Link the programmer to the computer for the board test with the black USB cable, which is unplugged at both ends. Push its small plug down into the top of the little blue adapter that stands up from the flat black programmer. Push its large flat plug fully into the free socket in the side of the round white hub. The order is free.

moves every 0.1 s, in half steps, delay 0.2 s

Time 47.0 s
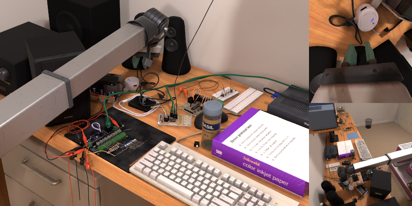C532 R490711646472592527406479475023e488668613

R493526500
R493524500
R494520498
R496514499
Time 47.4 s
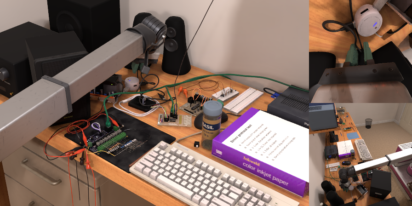C532 R488717647473592528405479476019e487674613

R498506499
hold
R498498499500500500497
hold
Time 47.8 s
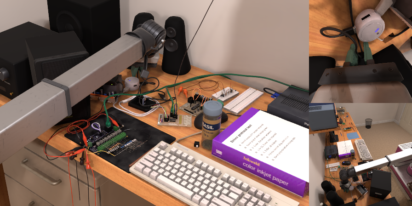C532 R488720647473592528405479476019e487676612

hold
hold
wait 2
R497496501502498501497
hold
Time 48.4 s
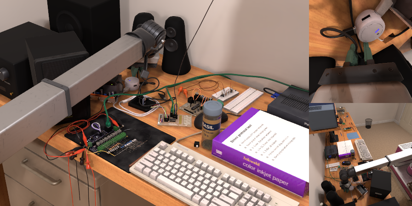C532 R488720647473592528405479476016e487676613

R498496499500500500497
hold
R498496499501500498497
hold
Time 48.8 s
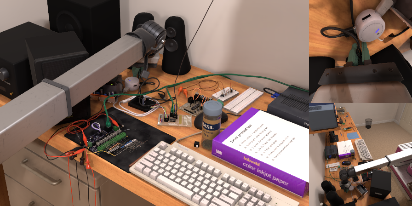C532 R488720647472592528405479475011e487676613

R498496499500500500497
hold
hold
hold
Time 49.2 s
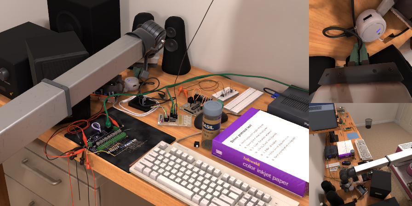C532 R488720647472592528405479475004e487676612

R497500501
R499506502500500500506
R502508504
R508506503
R511502502
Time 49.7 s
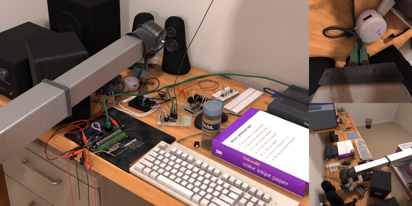C532 R488721647472592528405479475004e487677613

R513500502
R511498502
R509496501
hold
